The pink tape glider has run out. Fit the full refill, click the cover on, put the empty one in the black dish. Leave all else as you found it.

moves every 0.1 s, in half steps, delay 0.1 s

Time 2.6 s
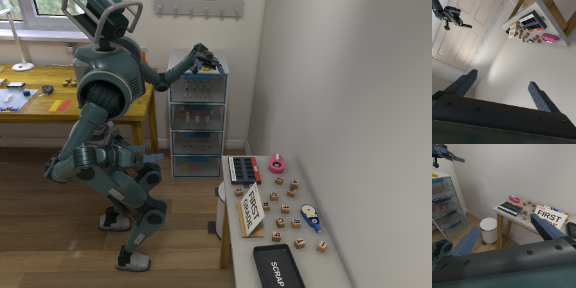C535 R460657447577529557564472428110e371688453 L507636576528511405589534530110e432681640

B543492475
B531494482
B518497489
hold
B500500500
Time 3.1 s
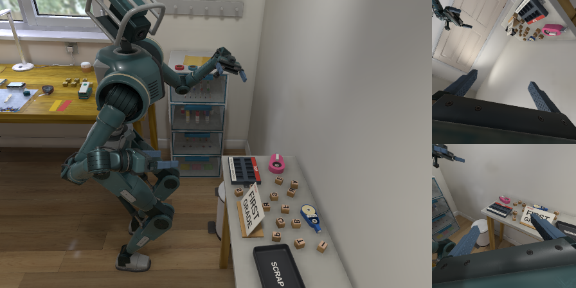C535 R471657441581529551559472424110e385688454 L527636566521511403591534523110e462681635

B500500500
B503500499
B504500498
B505499497
B506499496
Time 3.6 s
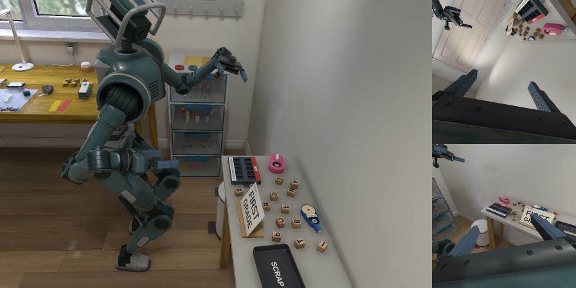C535 R472657440581529551558472424110e386688454 L528636566521511403591534523110e463681634

B507499496
B507499496
B507499496
B508499496
B509499495
